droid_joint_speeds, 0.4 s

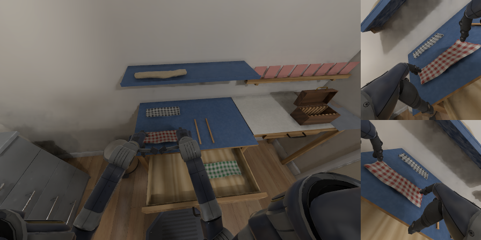R joints 76 -19 -96 109 -29 -62 12, 460 -41 857, 19 2 -98, 98 4 19, 95, tips 15 -9 124, 23 98 127, 6 103 125, -10 40 66, -22 39 59. L joints -94 -19 73 116 -2 -66 28, 458 152 856, 18 -1 -98, -98 3 -18, 96, tips 15 9 124, 24 -103 125, 6 -103 125, -10 -40 66, -22 -39 59. Torso joints 584. Base. Head -6 49. Camera 110 -9 1442, 66 -6 -75, -10 -100 0

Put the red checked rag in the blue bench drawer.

[-0.04, 0.06, 0.07, -0.06, 0.06, 0.05, 0.03, 0.00, 0.000, -0.008, -0.003, 0.000, 0.008, -0.003, 0.000, 0.007, 0.000, 0.000, 0.000, 0.000, 0.000, 0.000, 0.000, 0.08, 0.10, -0.06, -0.10, -0.06, 0.09, -0.06, 0.00, 0.000, 0.009, -0.003, 0.000, -0.009, -0.003, 0.000, -0.008, 0.001, 0.000, 0.000, 0.000, 0.000, 0.000, 0.000, -0.001, 0.000, 0.000, 0.000, 0.00, 0.00]
